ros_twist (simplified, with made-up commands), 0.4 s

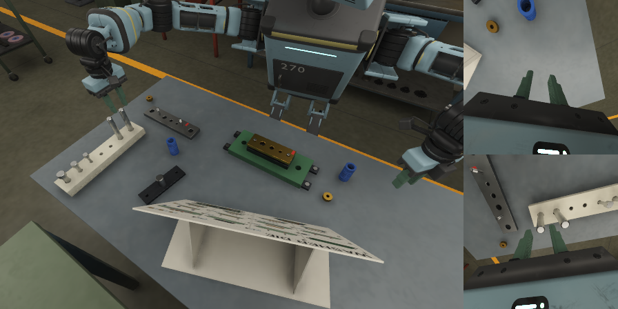R 550 -538 144, 1 0 -100, 98 -18 1, 34. L 512 332 132, 1 0 -100, -61 79 -1, 31. Base. Camera 961 49 650, -56 -25 -79, -38 92 -2

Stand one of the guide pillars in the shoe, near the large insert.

right_twist: {linear: {x: 0.000, y: 0.000, z: -0.072}, angular: {x: -0.02, y: 0.01, z: 0.00}}
right_gripper: {position: 0.034}
left_twist: {linear: {x: 0.000, y: 0.000, z: 0.000}, angular: {x: 0.00, y: 0.00, z: 0.00}}
left_gripper: {position: 0.031}
cmd_vel: {linear: {x: 0.000, y: 0.000}, angular: {z: 0.000}}
